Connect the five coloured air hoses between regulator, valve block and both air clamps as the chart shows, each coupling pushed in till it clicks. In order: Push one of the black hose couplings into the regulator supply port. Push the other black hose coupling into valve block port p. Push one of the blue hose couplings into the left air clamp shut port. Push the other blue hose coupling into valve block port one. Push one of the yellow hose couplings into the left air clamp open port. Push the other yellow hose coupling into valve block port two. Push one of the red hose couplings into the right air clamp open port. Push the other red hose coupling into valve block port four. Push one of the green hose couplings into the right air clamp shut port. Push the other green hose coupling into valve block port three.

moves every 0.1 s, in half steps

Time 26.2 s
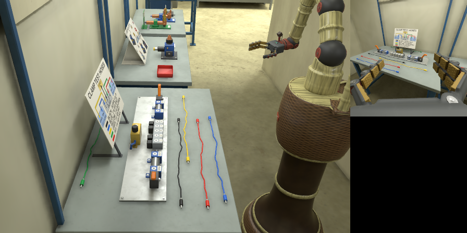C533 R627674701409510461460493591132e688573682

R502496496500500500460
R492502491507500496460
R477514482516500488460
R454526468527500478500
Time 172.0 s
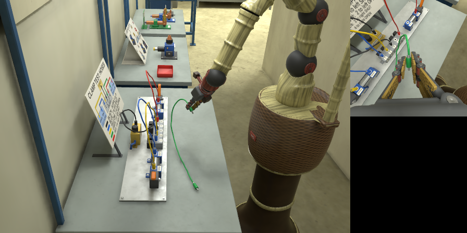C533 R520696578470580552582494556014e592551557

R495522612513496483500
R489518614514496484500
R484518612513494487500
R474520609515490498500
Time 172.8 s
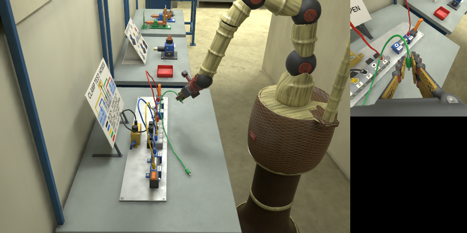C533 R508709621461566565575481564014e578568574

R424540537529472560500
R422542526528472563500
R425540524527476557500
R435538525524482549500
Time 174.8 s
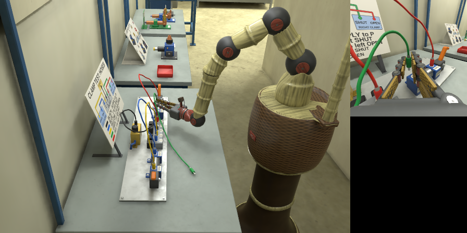C533 R479728636423503564564499577014e562626587

R532478475493500493500
R548466460489500486500
R560460452485500484500
R567456448483500480500
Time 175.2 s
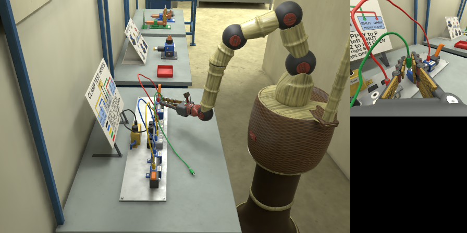C533 R490722628424517562563500578014e567611582

R567458445483500480500
R567458448483502480500
R563462450485502481500
R551466458488500484500
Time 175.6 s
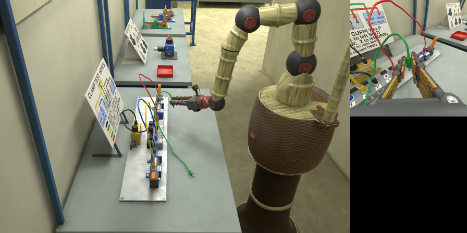C533 R503714617427535559563500577014e577590575

R538476471490500488500
R519486485
R507494496
hold
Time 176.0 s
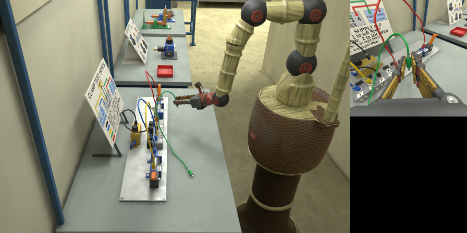C533 R507712614429540558563500577014e581583573

hold
hold
R490504511503500505500
R475514523506500510500
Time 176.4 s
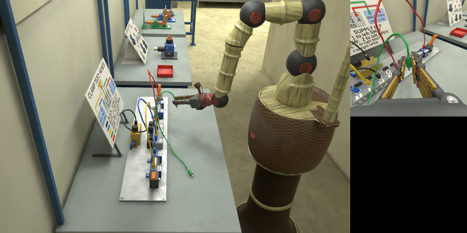C533 R505713615428537559564501577014e580584573

R455526538511500514500
R445532547514500517500
R439538553516500521500
R437538554517500523500
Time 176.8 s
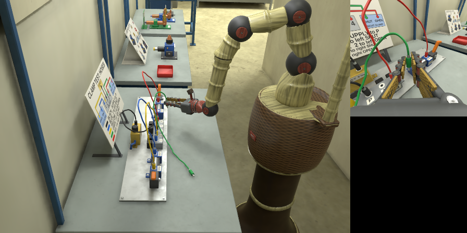C533 R492720625425521562564501577014e571601579

R441536552517498520500
R445532547517498520500
R456526540512500516500
R471520528508500512500
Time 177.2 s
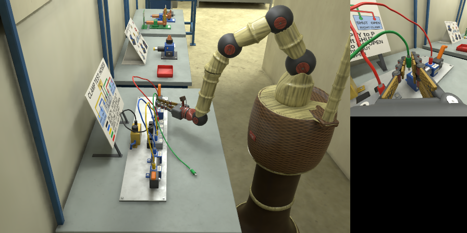C533 R481728635423505564564500577014e564622585

R484506512504498507500
R497500502
hold
hold
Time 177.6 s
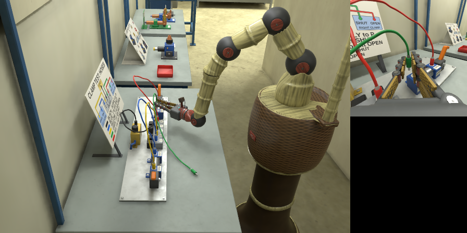C533 R479728636422503563563501578014e563627587

R502496499
hold
R505496504
R511496517
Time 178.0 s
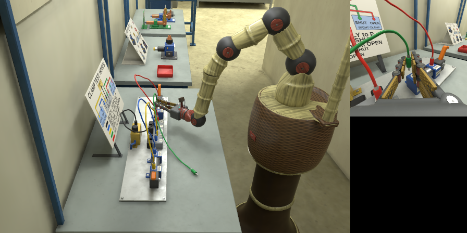C533 R480729637422503563563500578014e563627587

R514496522
R511494514
hold
R501496497500502500500
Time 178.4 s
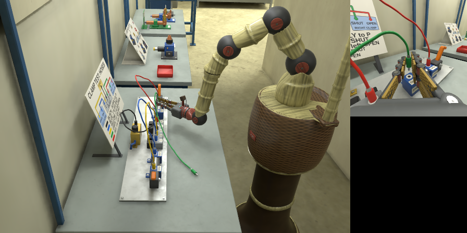C533 R481728640422503563563501578014e564626590

hold
hold
hold
hold
R504510500
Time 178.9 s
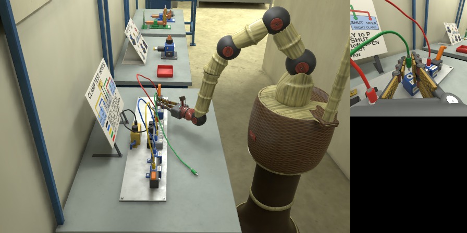C533 R481729640423503564564500577014e563626589

R505524497
R505526497
R503518498
R502512499
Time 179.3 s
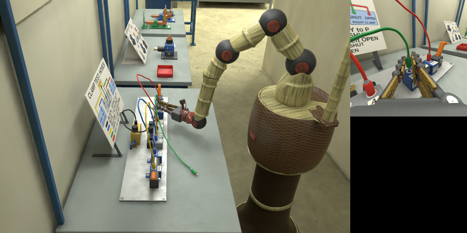C533 R481734640423503564564500577014e562631589

R503510498
R503506498
hold
hold
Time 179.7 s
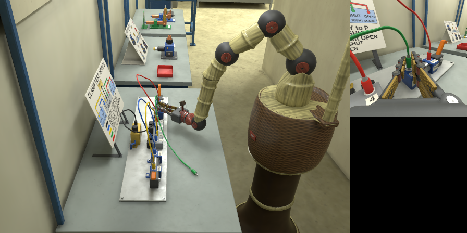C533 R481736640423502564564500577014e562634589

hold
R505506497
R505510497e503510498
R505516497498498497500
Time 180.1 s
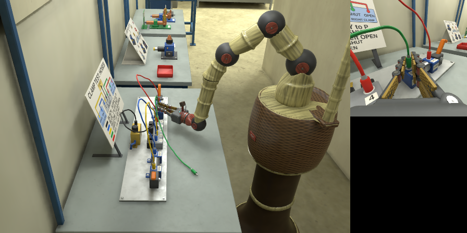C533 R481737640423502564564500577014e562635589

R507516496
R507518496
R507522496495500496500
R507522496
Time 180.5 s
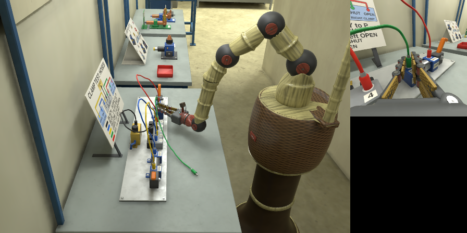C533 R481738640423502564564501577014e562637590

hold
hold
R507508496
R505504497498500497500
R505498497
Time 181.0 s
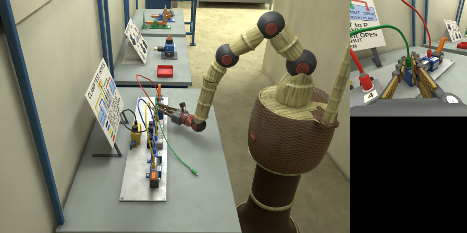C533 R481738640423502564564500577014e562636589

R503494498
R503494498498498501500
hold
hold
